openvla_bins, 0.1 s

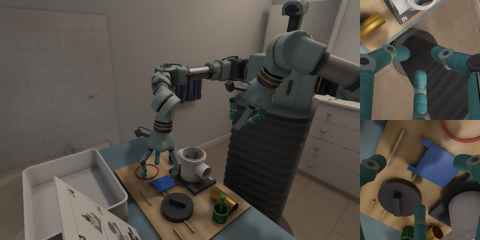R -76 172 676, -14 94 31, 76 -10 64, 91, tips 0 -54 147, 46 27 147, -46 27 147. L 182 4 602, -28 68 67, -53 -69 48, 33, tips 0 25 147, 21 -12 146, -21 -12 146. Base. Camera 525, 3 -92 -40

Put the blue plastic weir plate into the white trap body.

128 134 133 130 127 131 164 128 128 128 128 128 128 128 128 128 128 128 128 128 128 128 62 128 128 128 128 128 128 128 128 128 128 128 128
